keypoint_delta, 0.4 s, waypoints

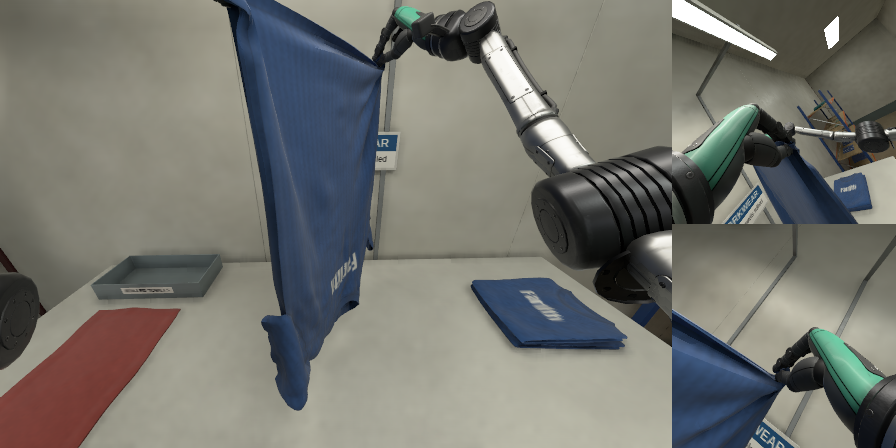R 97 -106 648, -48 47 74, -26 -88 39, 0, tips 12 36 125, 23 44 124, 7 51 127, -10 43 56, -22 42 51. L -105 -104 291, 80 56 18, -55 83 -13, 0, tips 14 -40 124, 24 -49 125, 7 -49 126, -10 -43 56, -22 -42 51. Base. Head -3 24. Camera 1437, 0 44 90, 100 0 0

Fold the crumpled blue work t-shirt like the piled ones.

R498500500501500501501500501t510547473i493482489m495475483r500500500l501500500 L499500500499500500499499500t507457474i492522488m496523484r500500500l500500500 B511513525 E500500
